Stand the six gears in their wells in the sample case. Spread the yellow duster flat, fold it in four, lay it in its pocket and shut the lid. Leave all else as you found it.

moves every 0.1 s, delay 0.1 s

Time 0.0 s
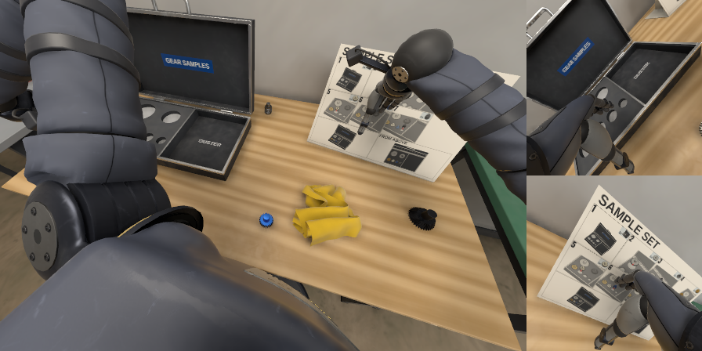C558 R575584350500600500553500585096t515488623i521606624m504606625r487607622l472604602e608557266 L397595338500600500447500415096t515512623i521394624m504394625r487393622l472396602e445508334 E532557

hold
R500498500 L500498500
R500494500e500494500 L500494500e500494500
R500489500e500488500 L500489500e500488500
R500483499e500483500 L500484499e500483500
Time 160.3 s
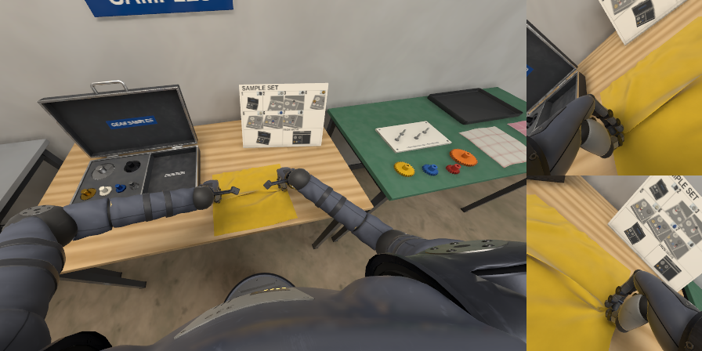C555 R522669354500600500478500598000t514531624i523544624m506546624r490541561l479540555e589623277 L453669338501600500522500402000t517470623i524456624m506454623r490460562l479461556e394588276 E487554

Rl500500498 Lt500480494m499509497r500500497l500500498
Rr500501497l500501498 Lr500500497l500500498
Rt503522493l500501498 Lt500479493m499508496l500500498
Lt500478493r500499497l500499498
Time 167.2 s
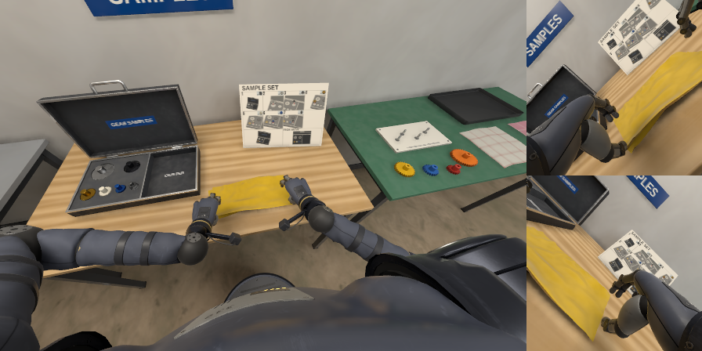C555 R524652337492591540458460582045t515516624i524577626m506576625r490540566l478539559e608616258 L460652315491595530497530405044t515483624i524424625m506424625r490460566l479461559e386586267 E487554

R488499516497488493500 L509499505488513504500
R487499516496487493500 L509499506488512504500
R487499516496487494500 L509499505488512503500e505478517
R488499516497488494500 L510499505488512503500
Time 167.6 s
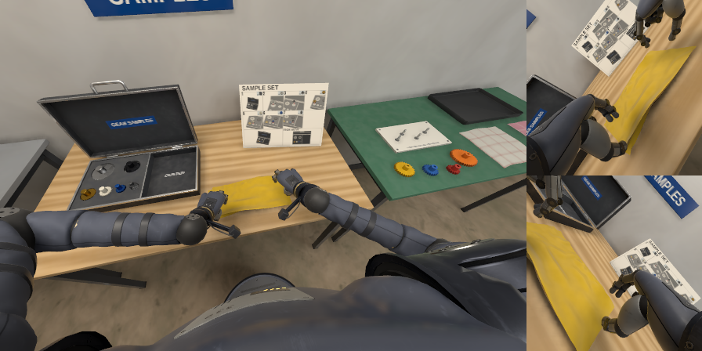C555 R519652343495593535442469575045t515517624i524577626m506576625r490540566l478539559e607613270 L463652317490598516479514403044t515483625i524424625m506424625r490460566l479461559e387580272 E487554

R488499515497488493500 L509499505488513504500
R487499515497488493500 L510499504488513504500
R487499515497487494500 L510499505489513503500
R486500513496486494500 L512500505489514503500
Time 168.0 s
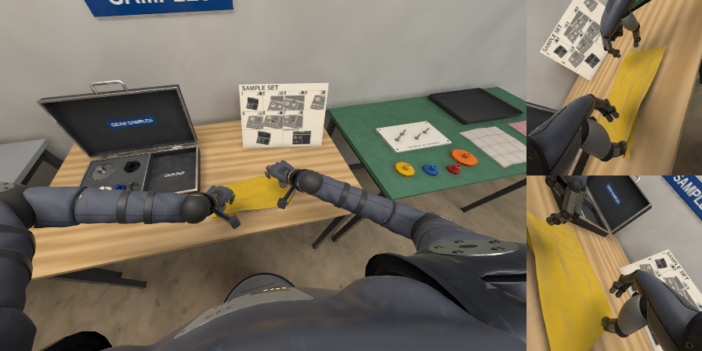C555 R514652350499595530426479564045t515517624i524577626m506576625r490540566l478539559e604608284 L467651318486599500460494408044t515483625i524424625m506424625r490460566l479461559e390571280 E487554

R485501511496485494500 L513502505491515502500
R484502509495484495500 L515502506493515500500
R483502507495484497500 L516503506496516498500
R482503504495484498500 L516504506498517497500e513491511
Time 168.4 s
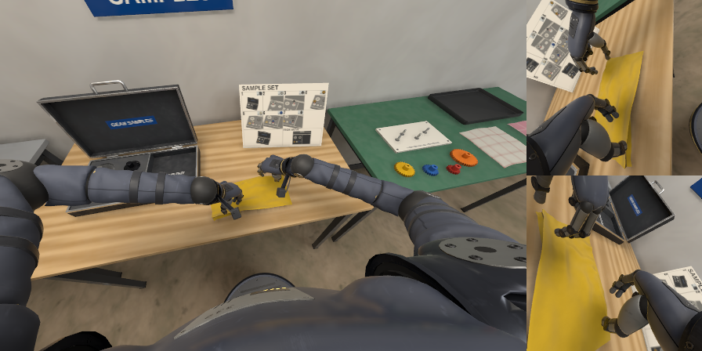C555 R507652355502597524412490546045t515517624i524577626m506576625r490540566l478539559e599603296 L473652320482598490441481421044t515483625i524424625m506424625r490460566l479461559e396565287 E487554

R482505501494483498500 L516505505499517496500
R482505500494483498500 L517505506500516495500
R483505499494484498500 L518506506501516494500
R482506498494484499500 L518506505501517494500
